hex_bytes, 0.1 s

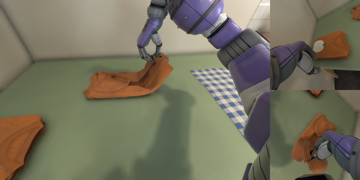R 81 209 435, 46 89 4, -88 46 -9, 0, tips 16 43 122, 19 59 125, 4 58 124, -13 55 121. L -366 212 -7, 0 100 0, 58 0 -82, 35, tips 15 -22 124, 21 -72 125, 4 -72 125, -12 -73 121. Base. Head -43 40. Camera 1130, 0 64 76, 100 0 0

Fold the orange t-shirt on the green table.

80083E7B18768027FEFFF800800800800800800800800800800800800800800800800800800A2F800800800800800800800800800800800800800800800800800
